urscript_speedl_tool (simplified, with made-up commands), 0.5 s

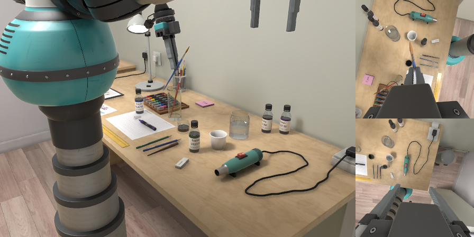R 201 80 694, 0 100 0, 64 0 -77, 80. L -15 243 1016, 19 96 -20, -60 -5 -80, 6. Camera 496, -1 39 92, 100 2 0

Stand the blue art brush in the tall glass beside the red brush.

right: speedl(in_tool([0.000, 0.000, 0.000, 0.00, 0.00, 0.00]), a=5)
right: rq_move(0)
left: speedl(in_tool([-0.052, -0.070, -0.031, 0.17, 0.31, -0.62]), a=5)
left: rq_move(255)
